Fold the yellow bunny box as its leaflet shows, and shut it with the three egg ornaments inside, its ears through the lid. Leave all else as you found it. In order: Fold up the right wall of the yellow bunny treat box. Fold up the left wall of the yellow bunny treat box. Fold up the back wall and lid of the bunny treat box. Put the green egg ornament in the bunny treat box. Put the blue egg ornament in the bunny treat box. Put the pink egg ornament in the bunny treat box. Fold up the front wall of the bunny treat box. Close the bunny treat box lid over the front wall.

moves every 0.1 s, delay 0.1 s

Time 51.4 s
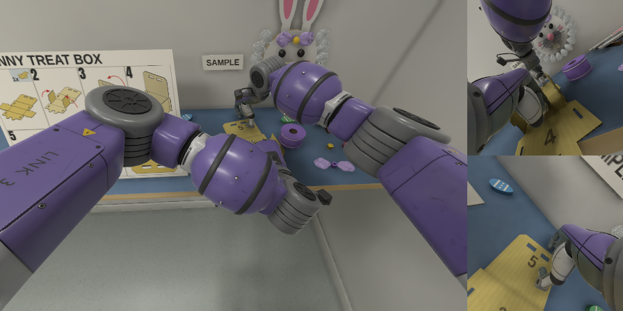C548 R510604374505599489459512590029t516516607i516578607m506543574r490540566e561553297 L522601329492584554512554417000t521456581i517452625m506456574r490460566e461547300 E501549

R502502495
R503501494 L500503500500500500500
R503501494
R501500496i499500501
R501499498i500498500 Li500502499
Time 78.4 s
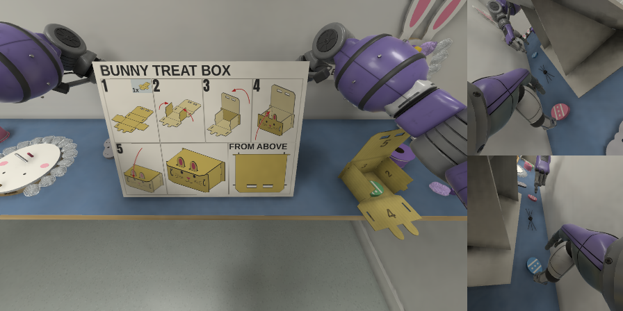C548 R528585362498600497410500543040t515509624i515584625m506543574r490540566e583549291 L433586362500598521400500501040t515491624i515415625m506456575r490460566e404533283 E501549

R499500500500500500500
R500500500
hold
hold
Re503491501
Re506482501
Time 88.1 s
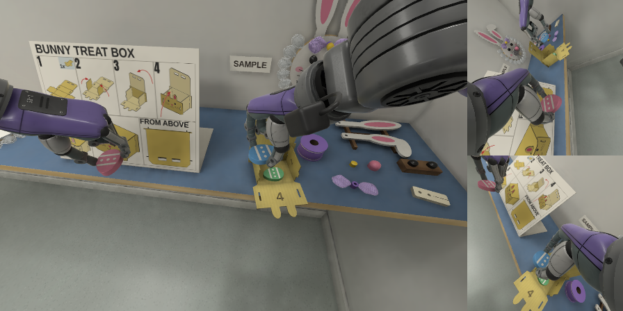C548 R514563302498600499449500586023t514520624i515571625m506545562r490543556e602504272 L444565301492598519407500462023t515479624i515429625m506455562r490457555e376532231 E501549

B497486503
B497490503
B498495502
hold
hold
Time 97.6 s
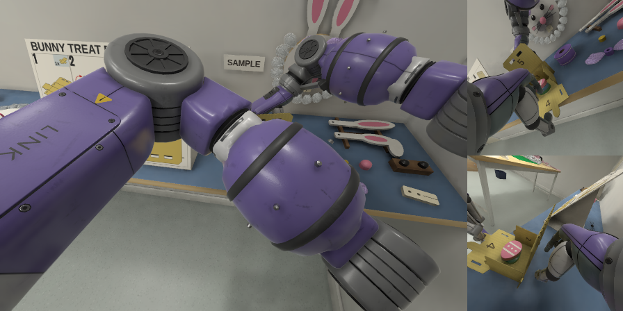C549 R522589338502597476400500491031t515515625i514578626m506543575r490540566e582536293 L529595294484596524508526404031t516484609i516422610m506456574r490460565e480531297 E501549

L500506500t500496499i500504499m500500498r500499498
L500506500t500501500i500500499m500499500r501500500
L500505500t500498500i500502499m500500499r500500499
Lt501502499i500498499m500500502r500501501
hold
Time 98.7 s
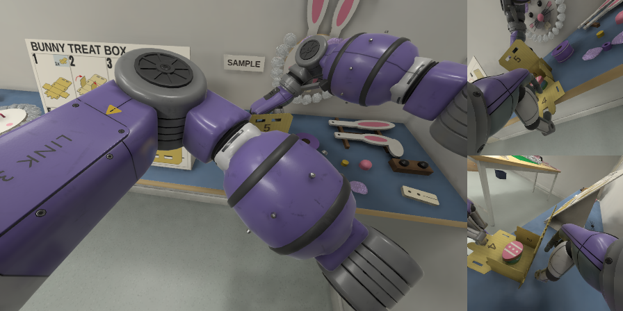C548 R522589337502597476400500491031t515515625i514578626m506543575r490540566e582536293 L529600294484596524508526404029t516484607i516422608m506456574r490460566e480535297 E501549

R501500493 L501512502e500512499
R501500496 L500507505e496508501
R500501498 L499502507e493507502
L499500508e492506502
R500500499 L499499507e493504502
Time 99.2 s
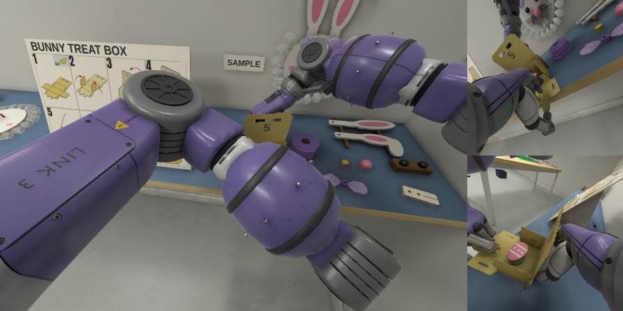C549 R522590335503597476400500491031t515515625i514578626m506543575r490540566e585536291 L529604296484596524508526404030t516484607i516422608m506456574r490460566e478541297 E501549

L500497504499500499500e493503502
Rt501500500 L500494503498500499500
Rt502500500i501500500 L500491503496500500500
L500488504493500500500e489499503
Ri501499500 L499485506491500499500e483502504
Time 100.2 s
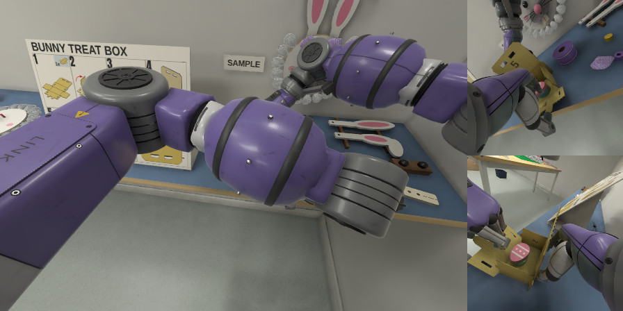C548 R523589335502597476400500491030t514515624i515578626m506543575r490540566e585536291 L529592303485599507509509401031t516485607i516422608m506456574r490460566e468540300 E501549

L497484521505500500500t500498499
Rt503500500 L498488520509500501500
L498490519514500501500
Rt503501500 L498494517518500502500t500498499e506489499
Ri500499501 L498497514519499502500e510490498
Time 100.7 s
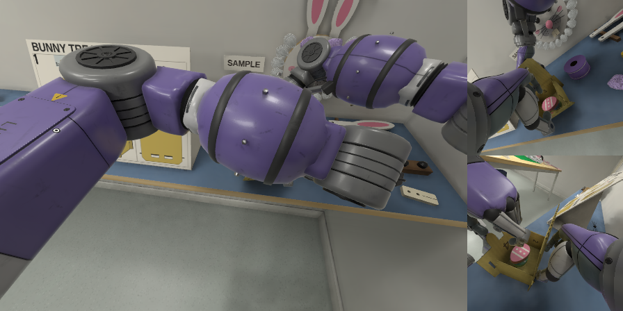C548 R523590335503597476400501491031t515515624i516578625m506543575r490540566e585536291 L528584313484596524508526404029t516483606i516422608m506456574r490460566e466533300 E501549

Ri500500501 L499497511516500501500e509491498
L499497509512500501500t500501500e505493499
L499498508508500501500
Rt501500501 L500499508
L500500508t500501500e497504501
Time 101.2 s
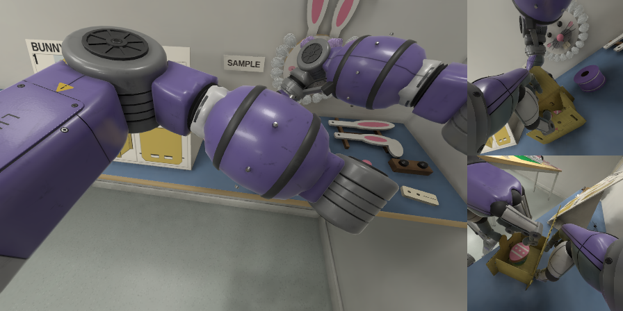C548 R523590334503597476400500491030t516515624i516578626m506543575r490540566e586536291 L527582318482589542508543410029t516483606i516422608m506456574r490460566e469530299 E501549

Le497505501
Rt500501500i499500500 L499501502
Lt501501500
hold
R500499501 L499498498t500503503i499497503
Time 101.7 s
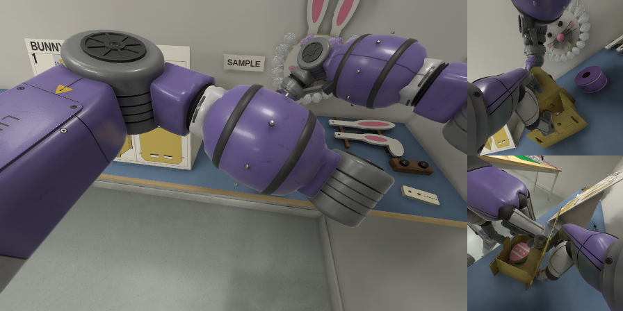C548 R523589334503597476400500491030t515516625i515578626m506543575r490540566e586536291 L527582320482589542508544410030t516484607i516422608m506456574r490460566e468531300 E501549

R500495506 L495489490500502496500t499510511i499492511e492490501
R499489510500501500500 L489479482500505491500t498513515i499488517e480480502
R499483510t499500500 L475480483497507484500t500515513i500485513e457473502
R498480507 L462487488494508479500t499515506i500488505e429482501
R499478504 L452494493489507476500t501513501i501489500e407497493
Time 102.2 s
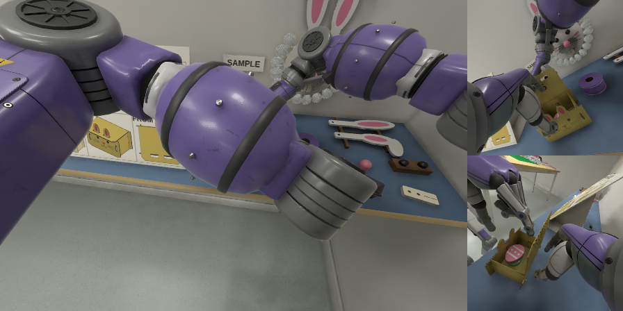C548 R522584338502597476400500492030t515516625i515578626m506543575r490540566e583534292 L520575314501591541508540409056t515501624i515405625m506456574r490460566e459524300 E501549

R499477502 L449498497484507475500t500508499i501491498e391509478
R500478501 L455501501481510475500t500504499e387516459
R500482500 L461505503479513474500e393525442
R500487500 L474511510488508470500e420539443
L488519518498499467500
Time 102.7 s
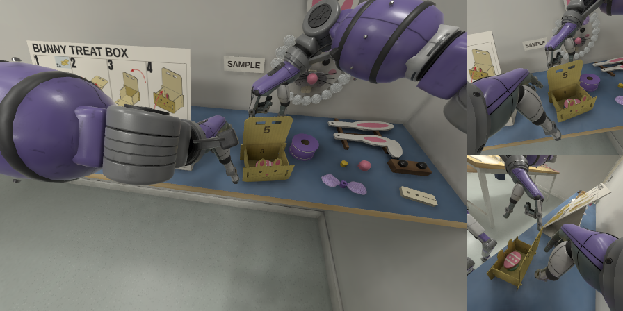C548 R522574339502597476400500492030t515516625i515578626m506543575r490540566e582529293 L500576312548587509503508400072t515512623i516394624m506456574r490460566e406530285 E501549

L498525521500496469500
L501527522495499471500
L501520516494501480500
hold
hold
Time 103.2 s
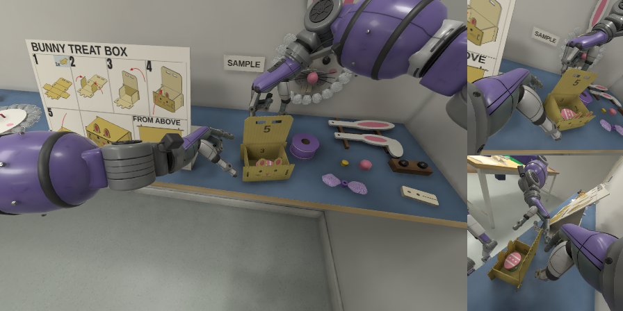C549 R522573339502597476400500492030t515516625i515578626m506543575r490540566e582528293 L500585321581558506507500400072t515512623i516394624m506456574r490460566e393549269 E501549

hold
L500501501
hold
hold
hold
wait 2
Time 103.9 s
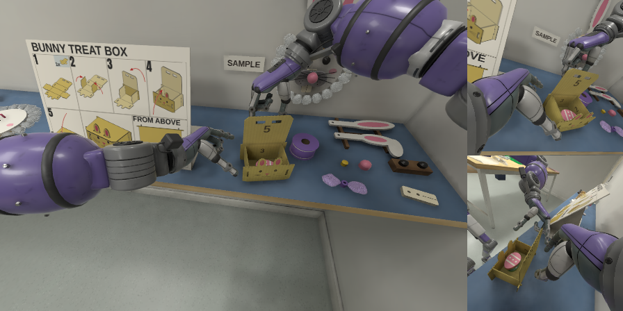C548 R522573339502597476400500492030t515516625i515578626m506543575r490540566e582529293 L500585321581558506508500400072t515512623i516394624m506456574r490460566e392550269 E501549

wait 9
L506505500
L513510501
L517513502e514511513
L519513502e515511514
L518512502500501499500e515513511
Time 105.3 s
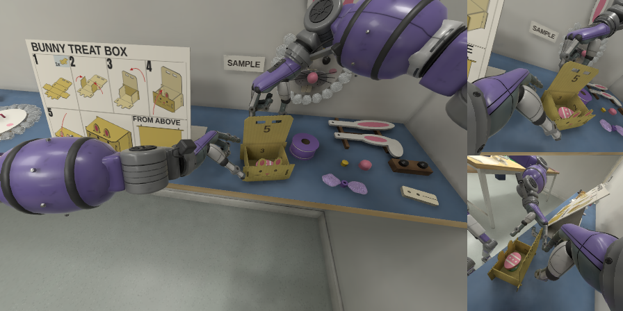C548 R522573339502597476400500492030t515516625i515578626m506543575r490540566e582528293 L505589322581558506508500400072t515512623i516394624m506456574r490460566e396553272 E501549

L515511502e513511509
L509507501500500500500
hold
hold
hold
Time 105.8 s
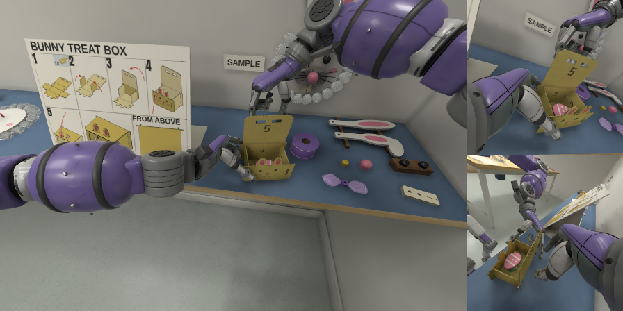C548 R522573339502597476400500492030t515516625i515578626m506543575r490540566e582528293 L511593322582557506507500400072t515512623i516394624m506456574r490460566e401556276 E501549

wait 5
L501500500t500496501i499511502
L501501500t500491501i499516501
L501501500t500488501i500516496
Lt500488499i500507498
Lt500492497i500502499
Lt500498501i500507502m500500499r500500499
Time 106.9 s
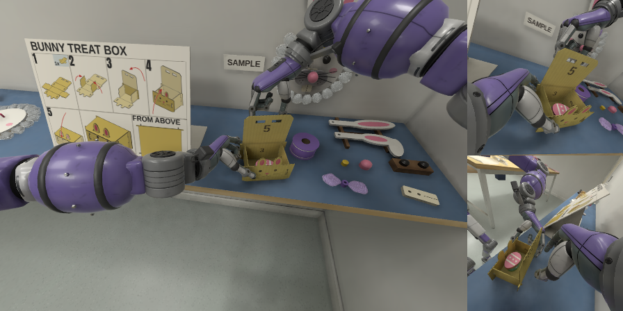C548 R522573339502597476400500492030t515516625i515578626m506543575r490540566e582528293 L511593322582557506507500400052t515500624i515410622m506456574r490460566e401557276 E501549

Lt500497502i501514501m500500497r500500497
Lt500492503i501516501
Lt501488502i501511500m500500497r500500497
Lt501486501i501512497m500500497r500500497
Lm500500497
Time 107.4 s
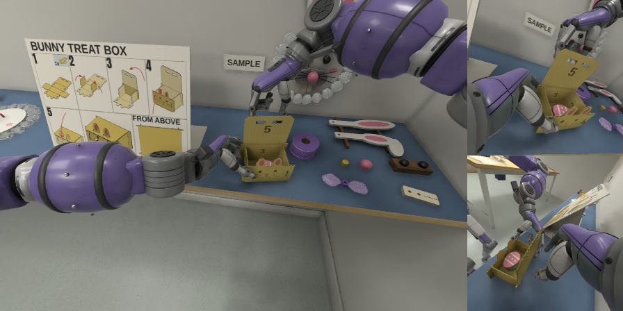C548 R522573339502597476400500492030t515516625i515578626m506543575r490540566e582528293 L511593322582557506507500400051t515501625i515413624m506456571r490460563e401557276 E501549

Lm500500497r500500497
R500500498 Lt501489501m500500497
R501500489500502500500 Lm500500497r500499497
R502499480500504501500
R502499477502503501500 Lt500489501m500500497r500499498
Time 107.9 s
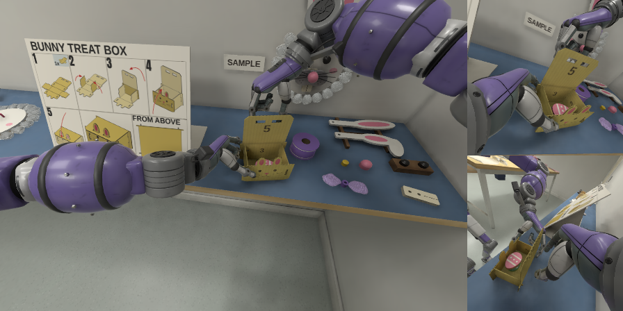C549 R522573337502597476400501493030t515516625i515578626m506543575r490540566e584528292 L511593322582557506507500400050t516499625i515412622m506456566r490459558e402557276 E501549

R501500479504501500500
R500503480504500500500 L500500500
R500506480504500501500 Lm500499499r500499499
R501509482504500501500e516499488
R501510484504500500500e514500489
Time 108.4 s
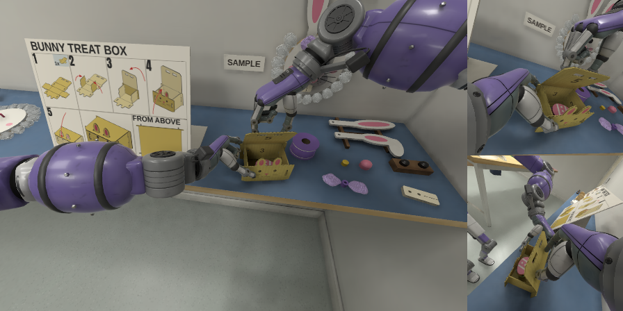C549 R523574326501598482400500496030t514516625i515578626m506543575r490540566e596529285 L511593322582557506507500400050t515499625i515412622m506456563r490458556e401557276 E501549

R501511488504500500500t502499499e511501491
R501512490503500500500i501500500e509505493
R500510492503500500500e507503494
R500511493502500500500
R500509496503500501500t499500501
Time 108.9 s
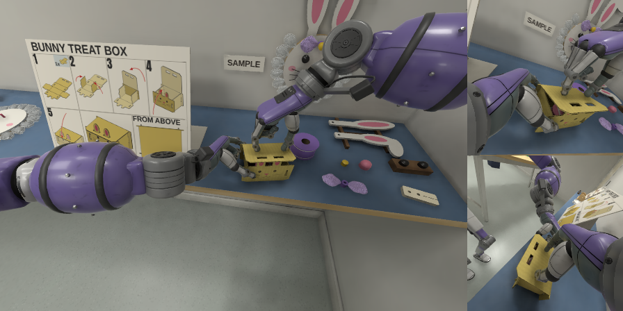C549 R523580320501599490400500496031t516515624i515578625m506543575r490540566e602530280 L511593322582557506507500400051t515499625i515412622m506455563r490457556e401557276 E501549

R500510496
R500509498502500500500 Lt502489501
R500507499
R500504500
hold
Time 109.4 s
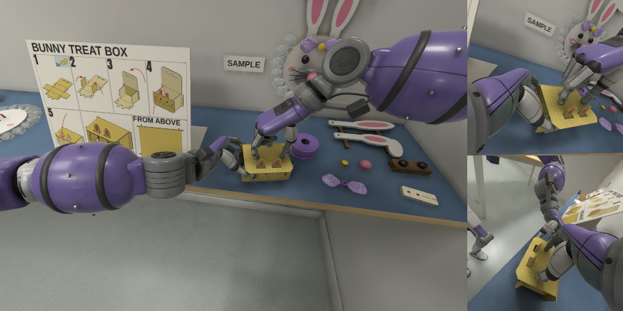C548 R523584319500600493400500496031t514515625i515578625m506543575r490540566e603532279 L511594322582557506507500400051t515499625i515412622m506455563r490457556e402557276 E501549

Rt501501500
Rt501501499i499501500
R501501500 Lt501492501i501510500
R501492500 L499499499500501500500t500497500i500503500
R501481501 L499498499500502500500t500501500i500500501
R502472504501501500500 L498499499500502500500t500501500i500499502
R505467507501503500500e501485498 Lt500502500i500499503
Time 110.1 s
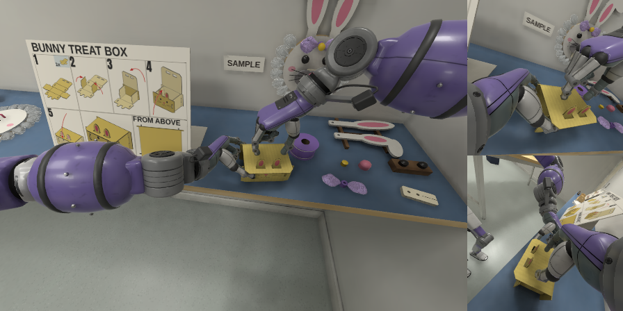C549 R523579319500600493400500496030t515516624i514579625m506543575r490540566e603531279 L511593322582557504505500400053t515500624i515410623m506455563r490457556e401557276 E501549

R511463514502507500500i501500500e503480496 Lt500502500i500498502
R516461521504509499500 L498499499t500506500i500494501m500500502r500501502
R517462522504510500500 L492497499t501512498i501488499m500501506r500501505
R515466520504509500500 L485496498t501509498i501488498r500501505
R509479513502506500500 L480494497m500500506r500501506
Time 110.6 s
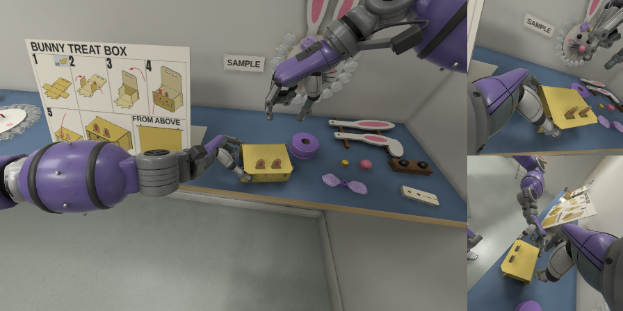C549 R530560328499600498400500510030t515516624i515579625m506543575r490540566e604522277 L508592321582557504505500400067t515510624i515400625m506456567r490458559e399555275 E501549

R502492505 L478490496t500501500m500500506r500501505
L477479498r500501504
L477468501i500499500
L478461502m500500501r500500501e483467485
L481462501e486468486
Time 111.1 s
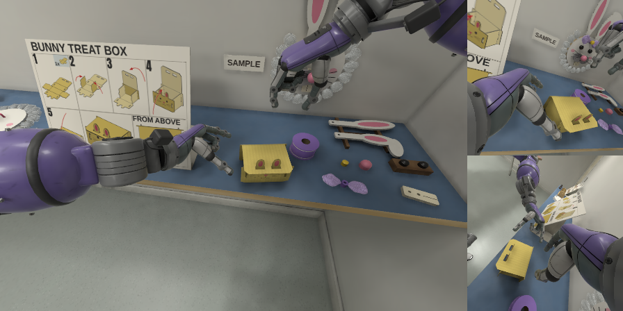C548 R531556330499600499401500513030t515516624i515579625m506543575r490540566e604520276 L497581321582557504505500400072t515512623i515394623m506456574r490460565e390547267 E501549

L488475501
L496492500
L500499501
hold
hold
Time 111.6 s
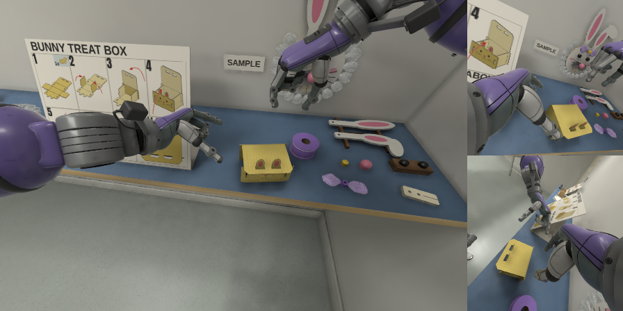C549 R531556330500600499401500513030t515516624i515579625m506543575r490540566e604520276 L492573321582557504505500400072t515512623i515394623m506456574r490460566e386538263 E501549

hold
hold
hold
hold
hold
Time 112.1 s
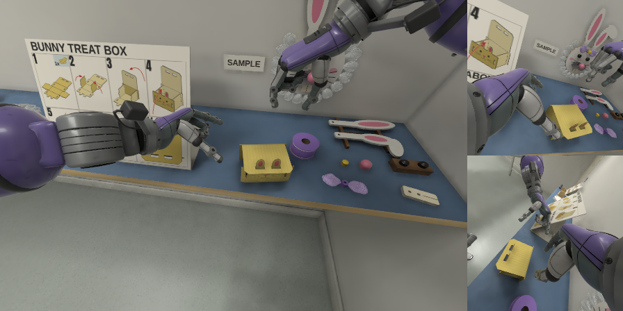C548 R531556330500600499401500513030t515516624i515579625m506543575r490540566e604520276 L492573321582557504505500400072t515512623i515394623m506456574r490460566e386538263 E501549

hold
hold
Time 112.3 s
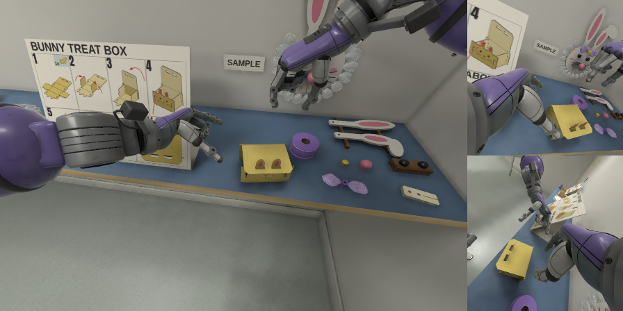C548 R531556330500600499401500513030t515516624i515579625m506543575r490540566e604520276 L492573321582557504505500400072t515512623i515394623m506456574r490460566e386538263 E501549

hold
hold
hold
hold
hold
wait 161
done
